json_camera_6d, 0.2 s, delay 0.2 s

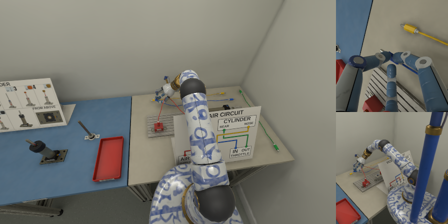R -66 -96 937, -68 42 60, 73 48 49, 11, tips 0 -11 145, 8 6 145, -17 9 145. Base. Head -8 50. Camera 735, 0 -64 -77
{"arm": {"position": [-0.066, -0.096, 0.937], "rotation": [0.073, -0.771, 0.633, 0.728, 0.475, 0.494], "gripper": 0.011, "thumb": [0.000, -0.011, 0.145], "index": [0.008, 0.006, 0.145], "middle": [-0.017, 0.009, 0.145]}, "base": [0.000, 0.000, 0.000], "head": [-0.140, 0.871]}

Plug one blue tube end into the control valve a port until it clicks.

{"arm": {"position": [-0.041, -0.097, 0.932], "rotation": [0.066, -0.767, 0.639, 0.730, 0.473, 0.492], "gripper": 0.034, "thumb": [0.000, -0.025, 0.146], "index": [0.021, 0.013, 0.146], "middle": [-0.022, 0.013, 0.147]}, "base": [0.000, 0.000, 0.000], "head": [-0.140, 0.870]}
